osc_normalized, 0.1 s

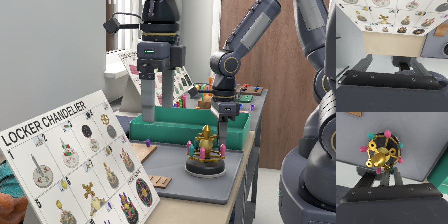R 352 -200 88, 0 0 -100, 37 -93 0, 12. L 400 280 281, 0 0 -100, 0 -100 0, 110. Base. Camera 167 1071 461, 26 -94 -22, -96 -27 2

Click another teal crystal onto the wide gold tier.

[0.000, 0.000, 0.000, 0.000, 0.000, 0.000, 1.00, 0.000, 0.000, 0.000, 0.000, 0.000, 0.000, -1.00, 0.000, 0.000, 0.000]
